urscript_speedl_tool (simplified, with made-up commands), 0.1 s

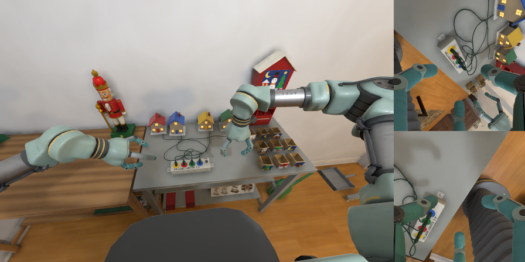R 151 454 369, 1 100 1, 11 1 -99, 73, tips 0 -44 146, 39 23 146, -38 22 146. L -200 436 320, 54 74 40, -21 -33 92, 72, tips 0 44 146, 38 -22 147, -38 -22 147. Base. Camera 638, 0 69 73, 100 0 0

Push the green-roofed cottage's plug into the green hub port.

halt
